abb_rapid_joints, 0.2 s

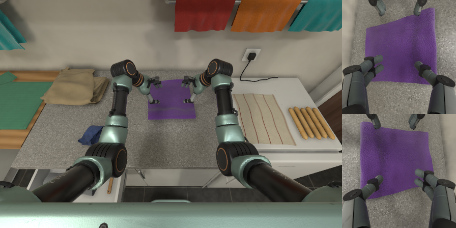R joints 32 -8 76 20 -90 2, 640 -72 248, 27 47 -84, 95 0 30, 68, tips 0 -43 146, 12 42 146, -12 42 146. L joints 32 -9 77 20 -90 2, 636 65 248, 26 -47 -84, -95 1 -30, 68, tips 0 43 145, 12 -42 147, -12 -42 146. Torso joints 840. Base. Head 0 56. Camera 126 0 829, 55 0 -83, 0 -100 0
T_ROB_R: MoveAbsJ [32.3,-7.6,76.0,20.4,-89.8,2.0], vmax, fine, tool0;
T_ROB_R: g_MoveTo 67.9;
T_ROB_R: Set_thumb [0.0,-43.0,145.5];
T_ROB_R: Set_index [11.5,41.9,146.5];
T_ROB_R: Set_middle [-11.5,42.1,146.4];
T_ROB_L: MoveAbsJ [31.6,-8.5,76.7,19.8,-89.9,1.8], vmax, fine, tool0;
T_ROB_L: g_MoveTo 67.6;
T_ROB_L: Set_thumb [0.0,43.0,145.4];
T_ROB_L: Set_index [11.5,-41.7,146.6];
T_ROB_L: Set_middle [-11.5,-41.7,146.4];
Set_torso [840.1];
Set_base [0.0,0.0,0.0];
Set_head [0.0,56.1];

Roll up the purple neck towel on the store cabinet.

T_ROB_R: MoveAbsJ [31.0,-7.7,78.0,20.4,-93.2,3.6], vmax, fine, tool0;
T_ROB_R: g_MoveTo 68.2;
T_ROB_R: Set_thumb [0.0,-43.0,145.6];
T_ROB_R: Set_index [11.5,41.9,146.4];
T_ROB_R: Set_middle [-11.5,42.2,146.4];
T_ROB_L: MoveAbsJ [30.6,-9.0,78.3,19.5,-93.1,3.3], vmax, fine, tool0;
T_ROB_L: Set_thumb [0.0,43.7,145.2];
T_ROB_L: Set_index [11.5,-42.1,146.6];
T_ROB_L: Set_middle [-11.5,-42.8,145.7];
Set_base [-0.1,0.0,0.0];
